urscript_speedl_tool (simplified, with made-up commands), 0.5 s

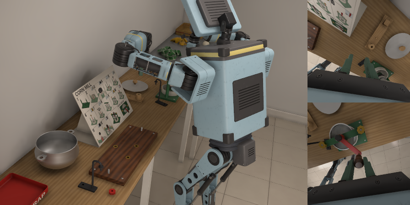R 314 773 2091, -5 100 -1, 45 3 89, 27. L 5 789 1853, 0 100 0, 1 0 100, 34. Base. Camera 1020, 5 47 88, 99 -10 0

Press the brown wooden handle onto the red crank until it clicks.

right: speedl(in_tool([-0.001, 0.002, 0.023, 0.00, 0.00, 0.00]), a=5)
right: rq_move(255)
left: speedl(in_tool([0.000, 0.000, 0.000, 0.00, 0.00, 0.00]), a=5)
left: rq_move(175)
set_base([0.000, 0.000, 0.000])
